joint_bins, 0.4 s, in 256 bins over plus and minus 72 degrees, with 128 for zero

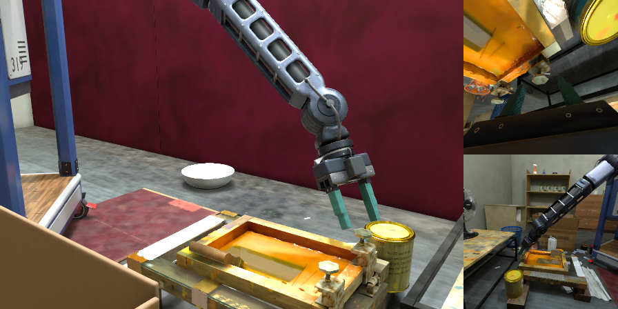R joints 2 116 -47 34 26 23 68, 973 -420 118, 21 -48 -85, 92 38 1, 64. Camera 638 -1156 451, 11 96 -26, 99 -12 0

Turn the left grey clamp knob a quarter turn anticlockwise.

141 130 160 112 68 134 153 149
